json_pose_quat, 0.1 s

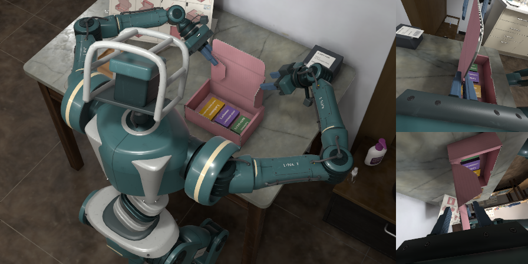R 506 -136 232, 3 77 -64, -100 5 1, 50. L 519 79 191, -4 -82 -57, -100 5 0, 6. Base. Camera -570 -594 1569, 48 33 -82, 55 -83 -1
{"right": {"position": [0.506, -0.136, 0.232], "rotation": [0.305, -0.622, 0.658, 0.295], "gripper": 0.050}, "left": {"position": [0.519, 0.079, 0.191], "rotation": [0.336, 0.610, -0.643, 0.321], "gripper": 0.006}, "base": [0.000, 0.000, 0.000]}

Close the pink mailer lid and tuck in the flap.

{"right": {"position": [0.527, -0.139, 0.245], "rotation": [0.257, -0.642, 0.679, 0.247]}, "left": {"position": [0.519, 0.079, 0.188], "rotation": [0.334, 0.612, -0.643, 0.318], "gripper": 0.000}}
